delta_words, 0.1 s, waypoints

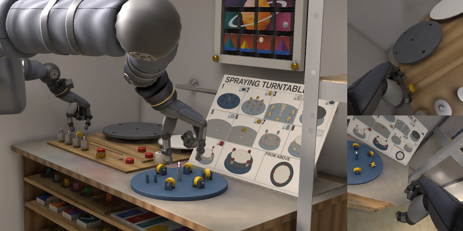R 26 310 1172, 0 100 0, 90 0 44, 36, tips 15 12 124, 15 81 125, 6 44 74, -10 40 66, -21 39 60. L -327 410 1944, 0 100 0, -76 0 -65, 24, tips 15 -20 124, 15 -74 125, 6 -44 74, -10 -40 66, -21 -40 59. Base. Camera 461, 0 18 98, 100 -1 0

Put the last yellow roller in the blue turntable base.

R right 0 open 1t500500500i500500500m500500499r500500500l500500500 L left 1 down 21 near 5 tipaway 0 close 1t500500500i500500500m500500498r500499499l500500500 B500500500
